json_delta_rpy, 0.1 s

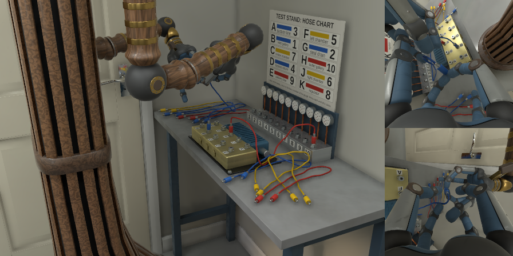R 410 138 1109, -21 80 -56, 59 56 59, 52, tips 0 -36 179, 36 0 179, 0 36 179, -36 0 179. L 398 190 1051, 17 -69 -71, -97 -25 0, 0, tips 0 9 160, 124 0 174, 0 -9 160, -116 0 177. Camera -202 -1204 1485, 35 86 -38, 92 -39 -3

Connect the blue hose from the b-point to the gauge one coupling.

{"right": {"position": {"x": -1.4, "y": 5.4, "z": -6.0}, "grip": 0.23, "thumb": {"thumb_x": 0.0, "thumb_y": 3.0, "thumb_z": 0.0}, "index": {"index_x": -3.0, "index_y": 0.0, "index_z": 0.0}, "middle": {"middle_x": 0.0, "middle_y": -3.0, "middle_z": 0.0}, "ring": {"ring_x": 2.1, "ring_y": 0.0, "ring_z": 0.9}}}
